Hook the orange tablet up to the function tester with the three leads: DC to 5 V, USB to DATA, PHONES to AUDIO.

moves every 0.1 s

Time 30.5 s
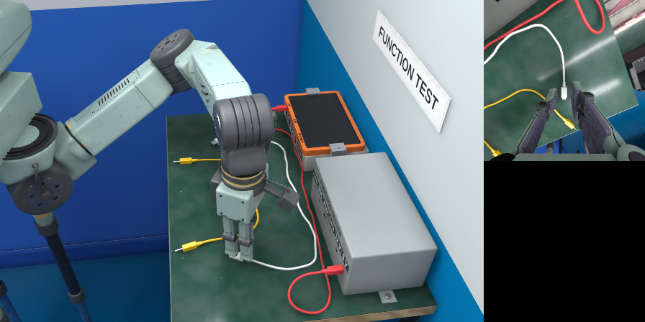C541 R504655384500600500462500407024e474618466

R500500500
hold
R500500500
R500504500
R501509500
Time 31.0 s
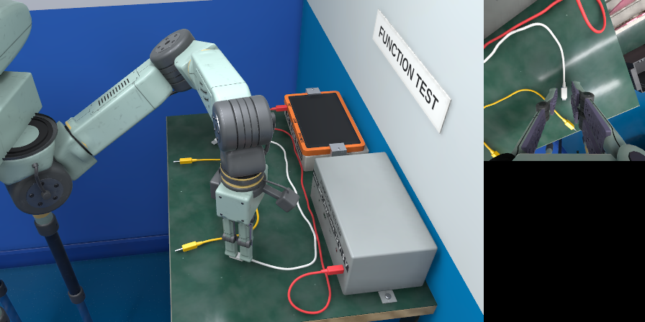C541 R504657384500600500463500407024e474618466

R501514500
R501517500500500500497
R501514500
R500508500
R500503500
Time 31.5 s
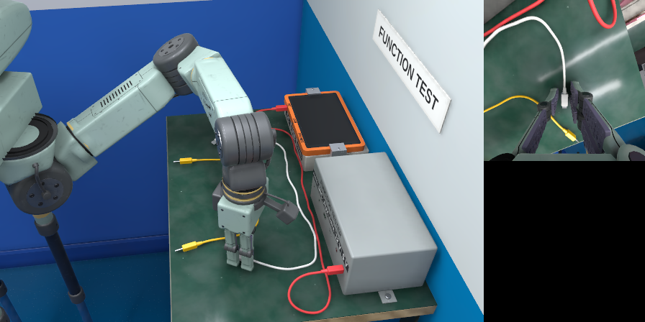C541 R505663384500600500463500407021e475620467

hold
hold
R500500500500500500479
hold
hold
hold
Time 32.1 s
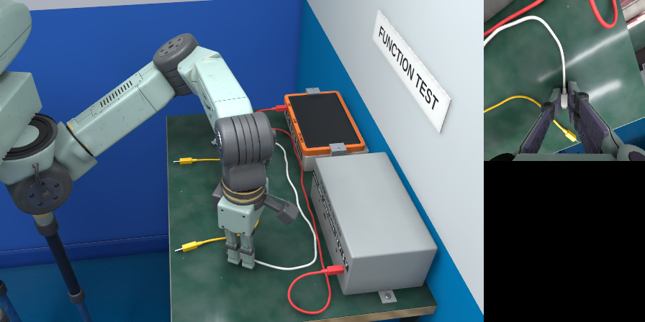C541 R505663384500600500463500407012e475621467

hold
hold
hold
hold
hold
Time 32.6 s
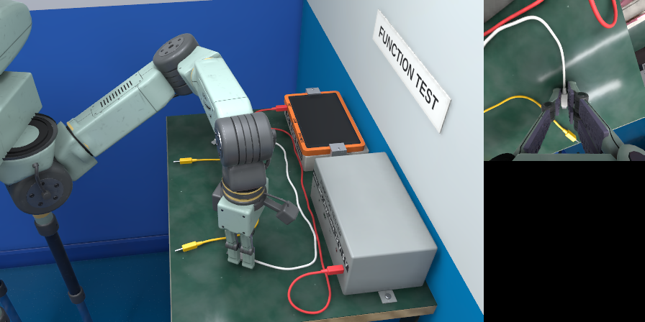C541 R505663384500600500463500407011e475621467

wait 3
R500501499
hold
hold
R500499500
R500496501500501500500
R501488506500504500500
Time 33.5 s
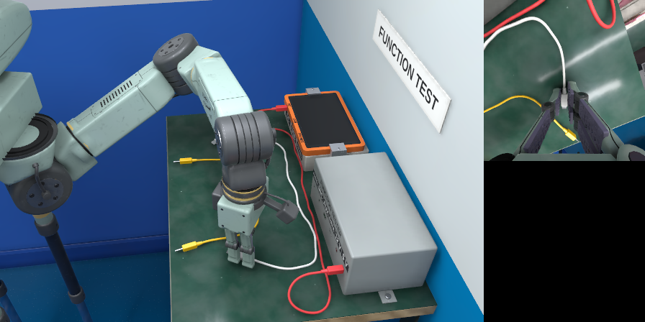C541 R505662384500600500462500408011e475620467

R502480512500508500500
R503472520500515500500
R505467528500521500500
R507467536500529500500
R508471543501536501500e488503519
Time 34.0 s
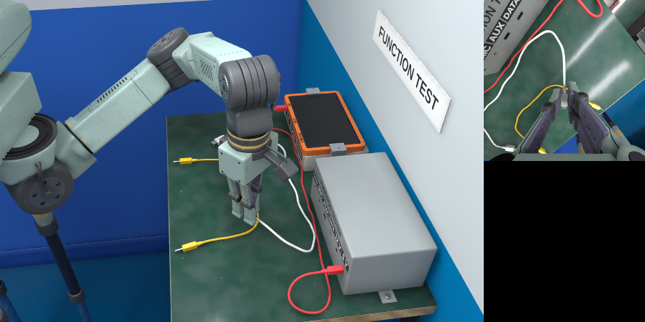C541 R507646398500600499430500428011e471620472

R509481549501542500500e483502523
R509489551501546500500e479501526
R510494555501551500500e480506527
R510497557501553500500e478506527
R510500555501552500500e476502524
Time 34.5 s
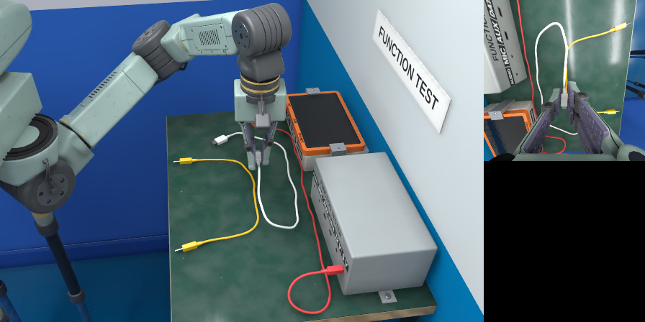C541 R512642426500600500400500507011e461622486

R511499557501553500500e474498522
R510499556500553500500e475497519
R510499555500553500500e477498516
R510501553501551500500e480499513
R510505547501547500500e484500510
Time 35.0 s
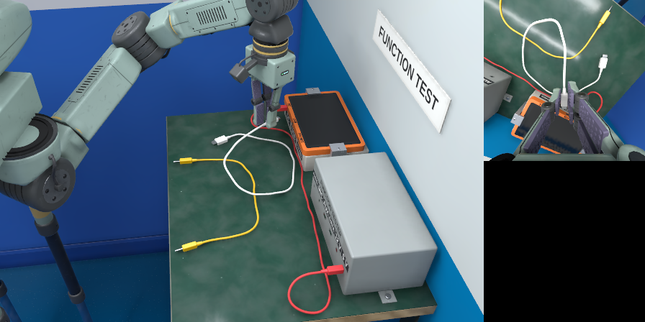C541 R517642454500600499445500584011e449622495

R509512537501540500500e486499508
R508518528501532499500e490504508
R506520515501520499500e495508507
R505520506500512500500e496506505
R504515501500506500500e496499502
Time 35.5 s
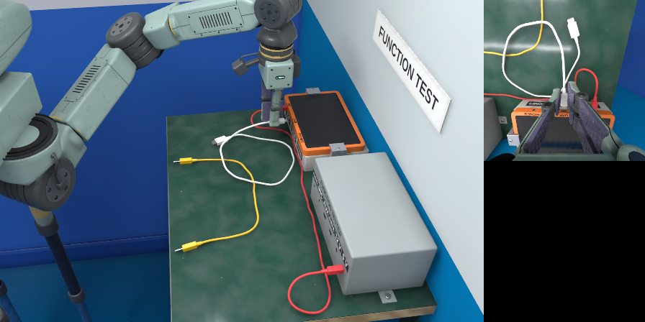C541 R520651465500600500485500599011e445624499

R502508500500503500500e495495500
R500503500
hold
hold
hold
R503500500
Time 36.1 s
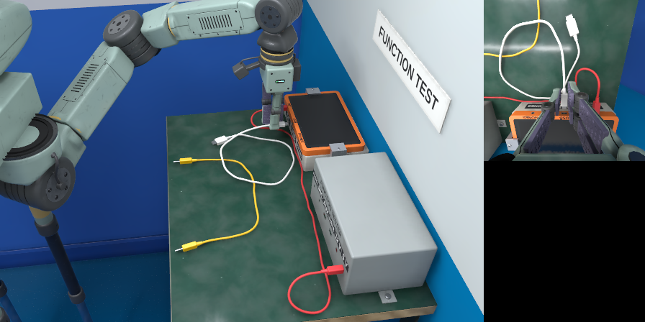C541 R521652465500600500486500599011e443623499

R506500500
R508501500
R508501501
R508500501500500499500
R508501502
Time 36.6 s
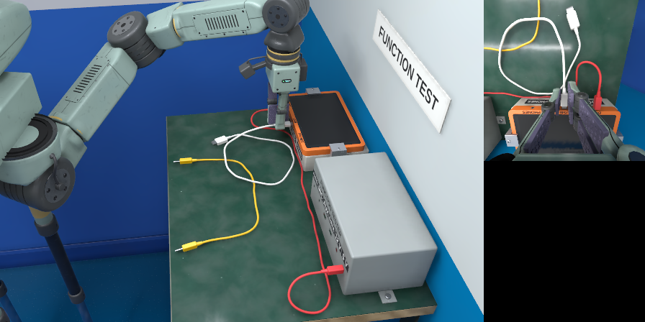C541 R524652465499600500486500599011e446623498

R510501501501500498500
R512501501501500497500
R511501501
hold
R504501500
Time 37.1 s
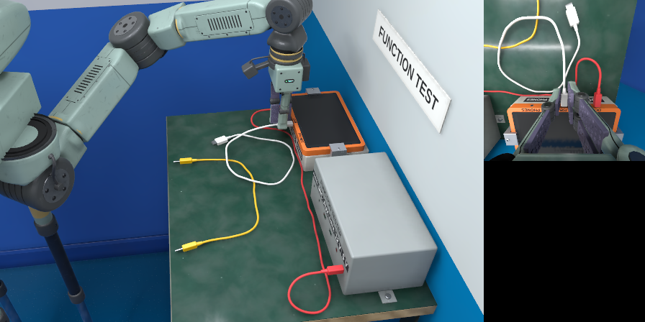C541 R525652465499600500486499599011e447623497

R500501500500499499500
R499500500
hold
hold
hold
R499500499500500500511
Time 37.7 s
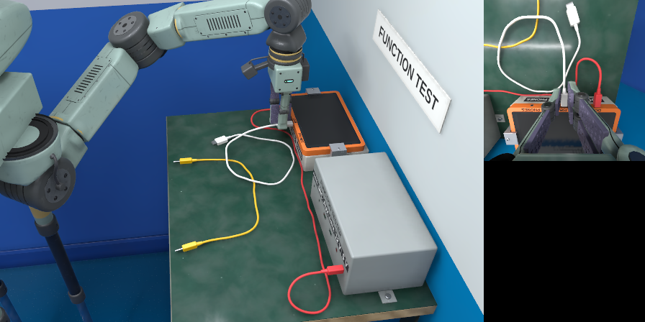C541 R525653465500600500486500599011e447623497

hold
hold
hold
hold
hold
R499498500
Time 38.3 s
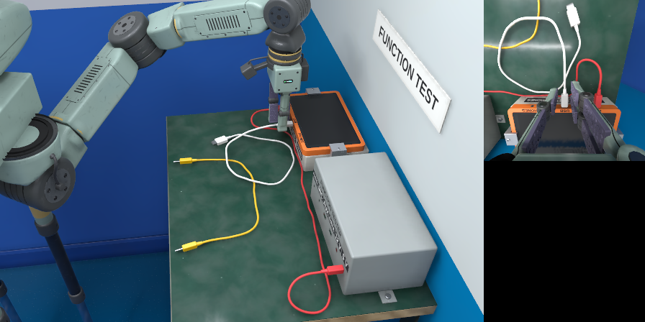C541 R524652465500600500486500599023e446623497

R497495500499498500504
R492490499499492500500
R486487499500484500506
R482488499501473500500
R481491499500463500500
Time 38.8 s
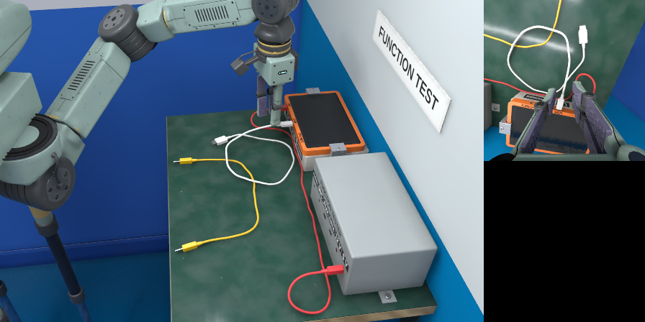C541 R518647464500600500458500591029e442619498

R484495499499455500500e485493504
R486498500499449500500e489499505
R488501501500446501500e492503505
R489502502500445501500e493503505
R490502501500445500500e494505505
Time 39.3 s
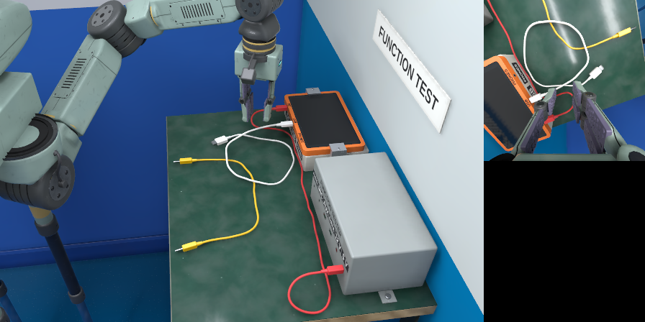C541 R511647465500600500402500520029e436618500

R491502501500446500500e493504505
R490502501500444500500e492502504
R490501500500446500500e492502504
R490502500500446500500e492503505
R490502501500446500500e492503505
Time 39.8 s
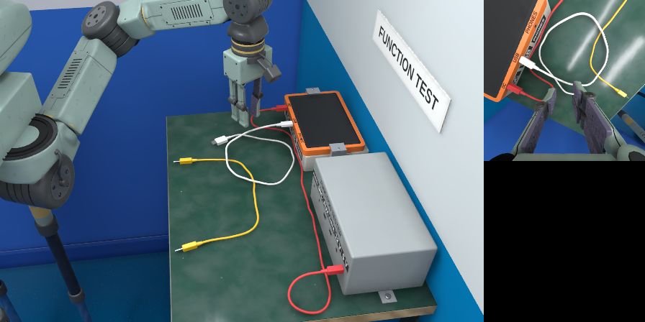C541 R506648465500600500429500430029e432619503

R490502501499445500500e491502504
R489503501499444500500e491503504
R488505501500446500500e488502505
R486509502500448500500e486502505
R484513502500455500500e484505507
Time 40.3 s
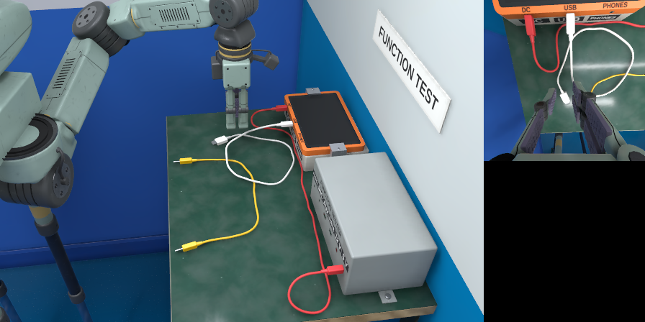C541 R500651466500600500517500402029e426620505

R484515502500462501500e483504506
R488512501500473500500e485500503
R491509501500483500500
R495504500500493500500
hold
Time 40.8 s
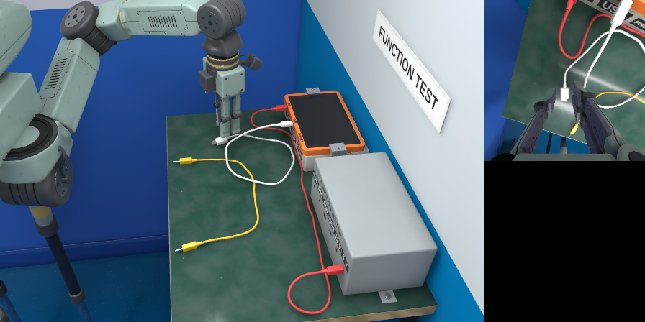C541 R495656466500600500550500414029e419621507

hold
R500504500
R500509500
R500514500
R500517499499501500497
R500514500
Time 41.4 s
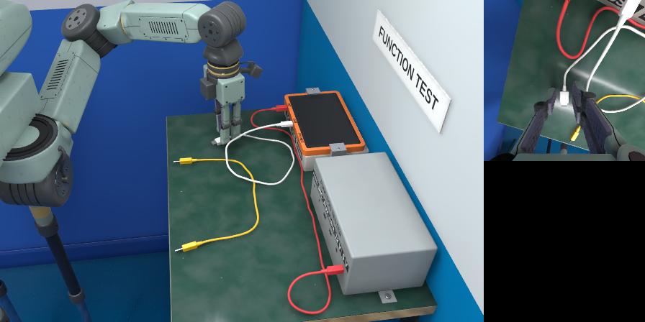C541 R495661466500600500550500413028e418624508

R500508500500500500500
R500503500
hold
hold
R500500500500500500474
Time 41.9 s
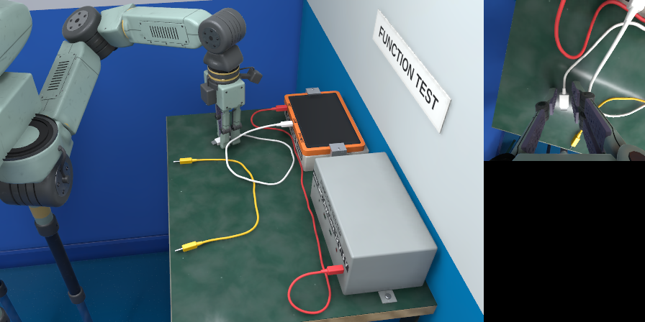C541 R495663466500600500550500413026e418625508

hold
hold
hold
hold
hold
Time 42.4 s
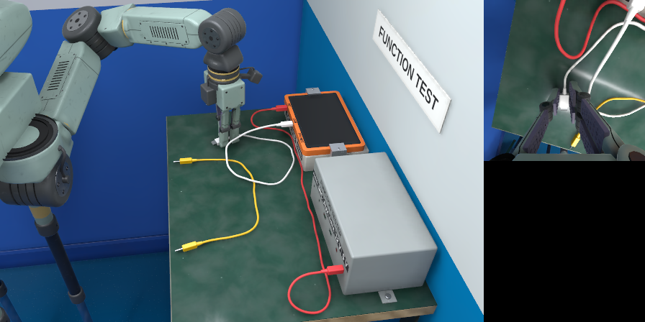C541 R495663466500600500550500413016e418625508

hold
hold
hold
hold
R500498500
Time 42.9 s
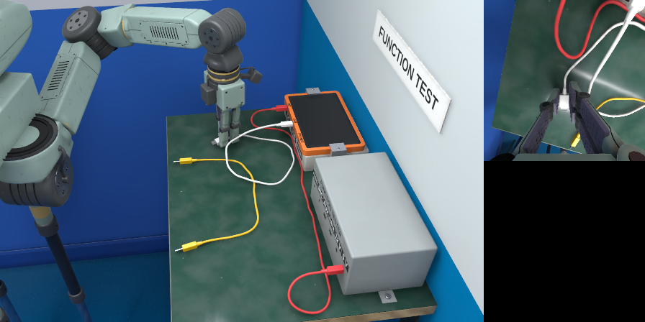C541 R495663466500600500550500413016e418625508

R501494499500501500500
R503488495500506500500
R505481489500511500500
R508472481500519500500
R511466474500527500500
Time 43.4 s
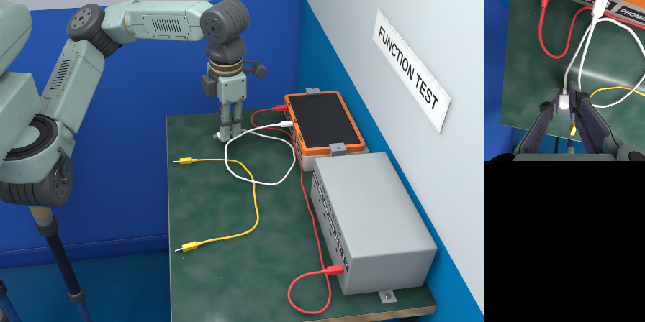C541 R497655462500600500536500407016e423622506

R513466467500535500500
R515472464500540500500
R516481461500546500500
R517489460500549500500e539498480
R517496460500550500500e534496479
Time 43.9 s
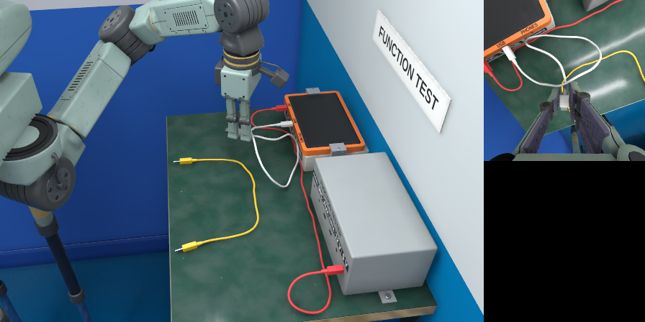C541 R505643443500600500462500408016e444619497

R517498459500551500500e536502478
R517500458500553499500e534501476
R517500459500553500500e530498474
R517499460499552500500e531501472
R517499460499552500500e532506471
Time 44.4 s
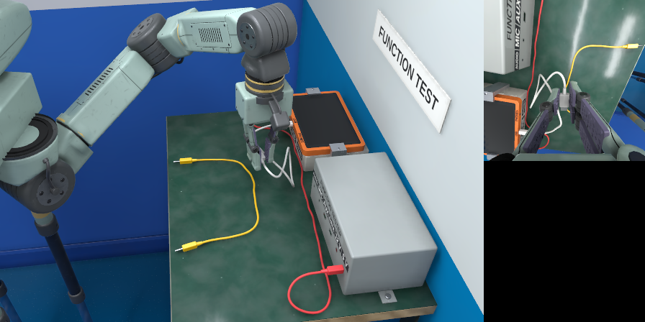C541 R514642421499600500403499477016e461619483

R517499460499552499500e526500470
R517499459500553499500e526500467
R517499459500552499500e527504465
R517500460500552500500e526507464
R516502463500550500500e521507466
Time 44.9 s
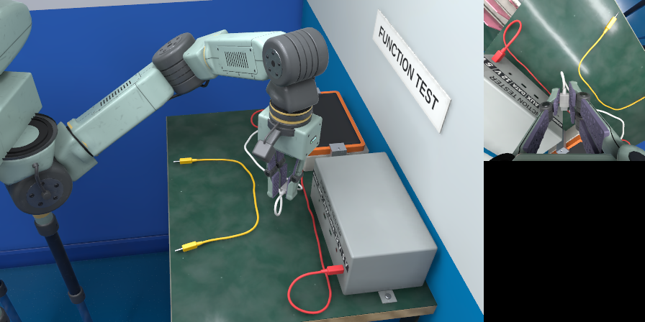C541 R523641400499600500424499565016e476621465

R515505465499548499500e517505469
R513512474499539499500e508500481
R511519482500532499500e505501489
R508521491500521500500
R505521496499513500500
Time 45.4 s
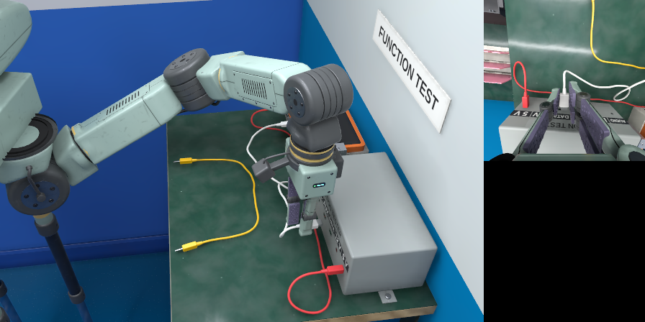C541 R529648388500600501480499598016e482623455

R503516500499506500500
R502508501500502500500
R501503500
hold
hold
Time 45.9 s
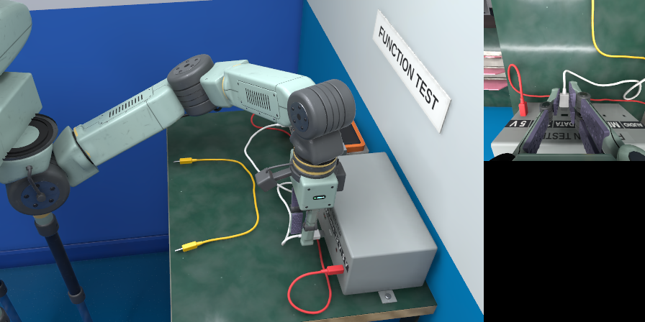C541 R530653387500600500486500599016e483626456

hold
R502499501
R505500501
R507500501
R508500501
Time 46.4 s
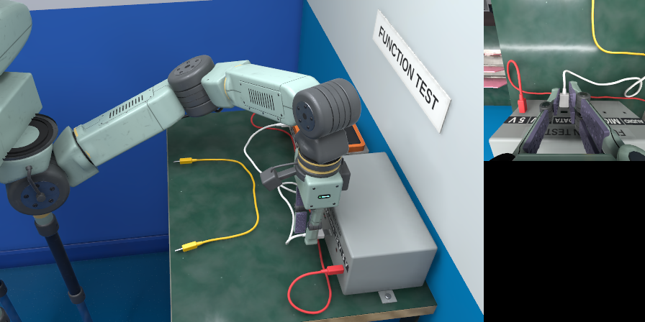C541 R532653388499600500486500599016e483626455

R507500501
R507500501500500499500
R508500501
R509501501500500497500
R511501502
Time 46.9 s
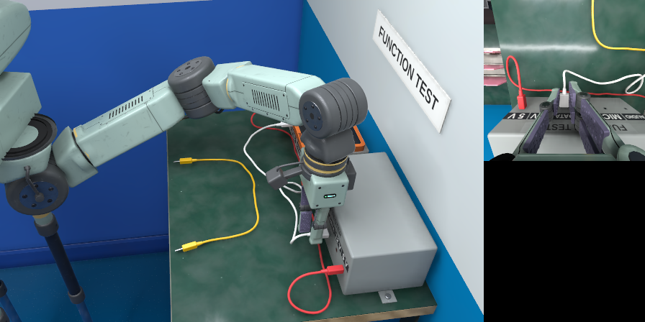C541 R534653388499600500486500599016e483626454

R513501502500500496500
hold
hold
R504500501500499498500
R499500500500499499500
R498500500500499500500
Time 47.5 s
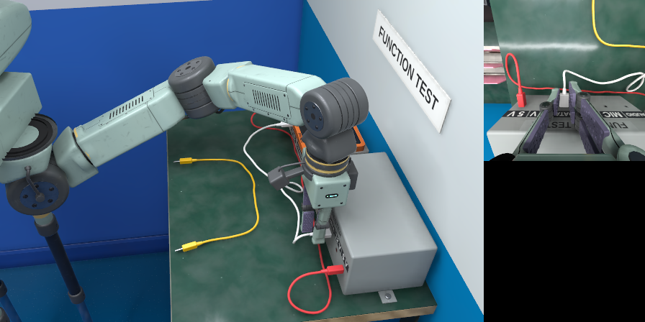C541 R535653388500600500486500599016e483626454

hold
hold
R499500501500500501511
hold
hold
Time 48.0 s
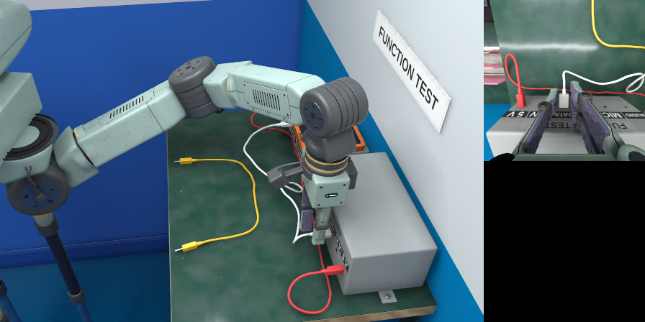C541 R535653388500600500486500599024e483626454

hold
hold
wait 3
R499497499
R497494499500498500500
R492490499500493500497
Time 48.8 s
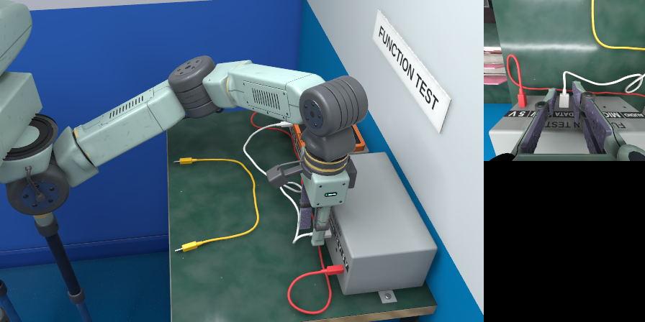C541 R534652388500600500485500599027e483625454

R486488499500486500500
R479487499500476500500
R475489499500466500500
R474493500500457500500
R474498501500451500500
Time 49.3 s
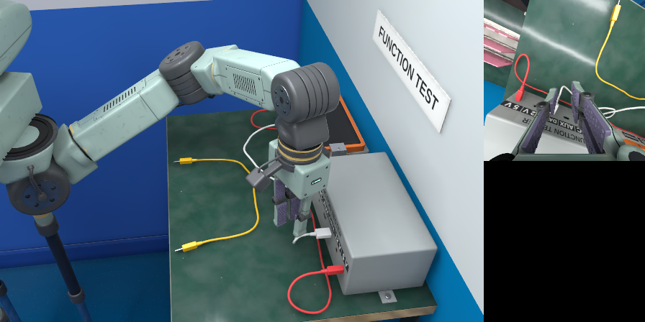C541 R524646388500600500440500580024e479619458

R475501502500448500500
R476502503499448501500
R476502503499447501500e488491513
R476502502500447501500e493499512
R476502502500446500500e493499511
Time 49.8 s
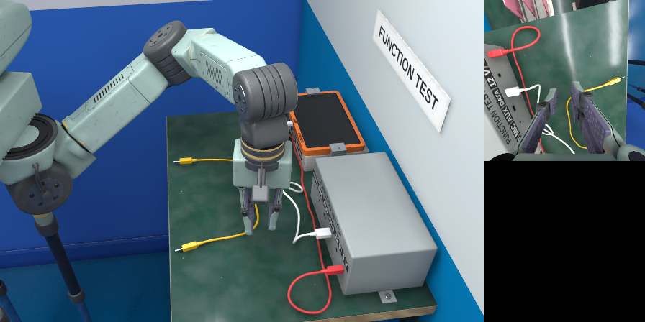C541 R510647389500600500400500498024e472613466

R477502502500447500500e493500510
R476501502500447500500e495503510
R476501502499447501500e496503510
R476502503499447501500e495501510
R476503502500447501500e494500509
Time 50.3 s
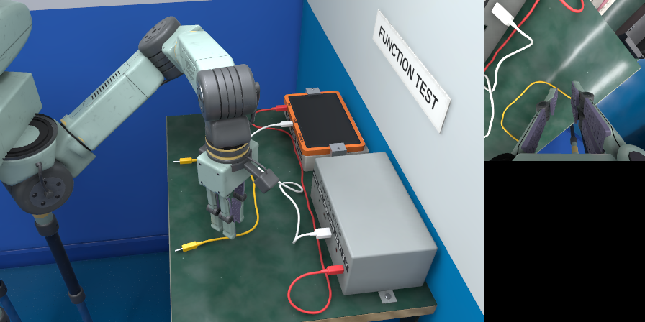C541 R498648390500600499445500417024e468614471

R476506502500448501500e493500508
R476509502500450500500e494502509
R477513503500456500500e498507509
R480514502500464501500e499507508
R486513501500474501500e497503506
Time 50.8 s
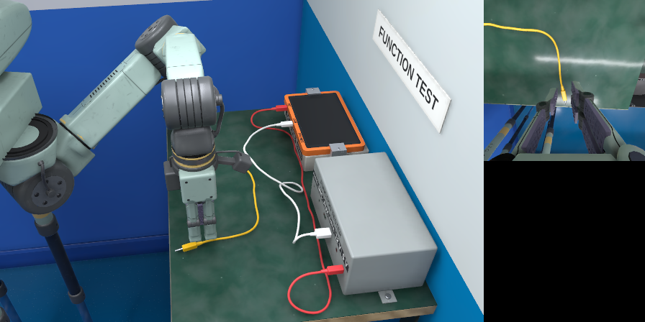C541 R486653391500600500524500403024e466615476

R492508501500485501500
R496504500500493500500
hold
hold
R500500500
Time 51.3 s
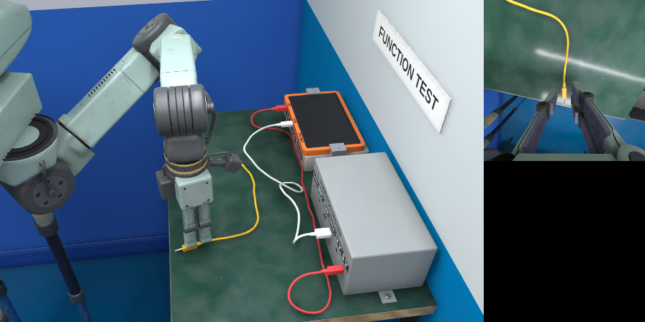C541 R484656391500600500537500407024e464615477

R500501500
R500504500
R500508500500500500497
R501514501
R501517501500500500496
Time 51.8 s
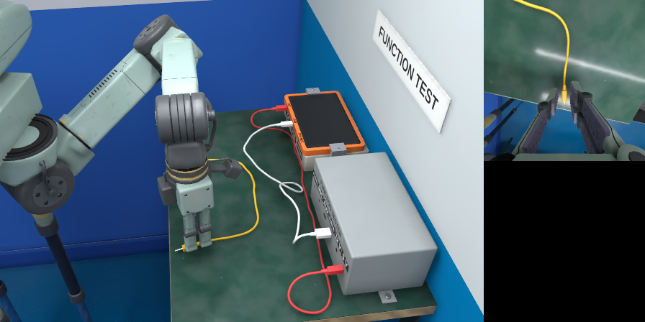C541 R484660391500600500537500407020e465616477

R501514500
R500508500
hold
hold
hold
R500500499500500500480
